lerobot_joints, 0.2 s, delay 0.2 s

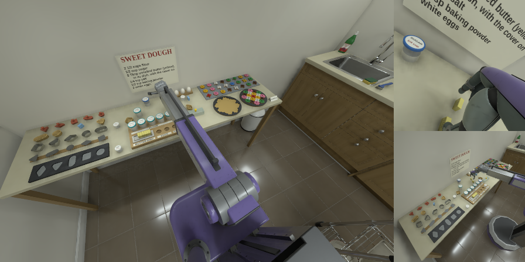R joints -1 88 234 -13 -53 23, 874 -6 111, 0 0 -100, 95 -30 -1, 35, tips 15 10 122, 15 85 123, 7 36 87, -8 31 78, -18 32 70. Torso joints 700. Base. Camera 23 138 811, 53 -27 -80, -45 -89 0
{"j1.pos": -0.9, "j2.pos": 87.8, "j3.pos": 233.9, "j4.pos": -13.4, "j5.pos": -53.2, "j6.pos": 23.2, "grip.pos": 38, "thumb_x.pos": 15.1, "thumb_y.pos": 10.1, "thumb_z.pos": 122.0, "index_x.pos": 15.4, "index_y.pos": 84.9, "index_z.pos": 122.8, "middle_x.pos": 6.6, "middle_y.pos": 36.0, "middle_z.pos": 86.6, "ring_x.pos": -8.4, "ring_y.pos": 31.4, "ring_z.pos": 78.3, "little_x.pos": -18.3, "little_y.pos": 32.3, "little_z.pos": 70.5, "t1.pos": 699.7, "forward.pos": 0.0, "left.pos": 0.0, "turn_left.pos": 0.0}

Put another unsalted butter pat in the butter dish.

{"j1.pos": 3.1, "j2.pos": 85.9, "j3.pos": 281.0, "j4.pos": -13.5, "j5.pos": -50.9, "j6.pos": 22.2, "grip.pos": 38, "thumb_x.pos": 15.1, "thumb_y.pos": 9.8, "thumb_z.pos": 122.0, "index_x.pos": 15.3, "index_y.pos": 85.3, "index_z.pos": 122.3, "middle_x.pos": 6.6, "middle_y.pos": 36.1, "middle_z.pos": 86.8, "ring_x.pos": -8.4, "ring_y.pos": 31.3, "ring_z.pos": 78.0, "little_x.pos": -18.1, "little_y.pos": 32.1, "little_z.pos": 70.2, "t1.pos": 699.7, "forward.pos": 0.0, "left.pos": -0.2, "turn_left.pos": 0.0}
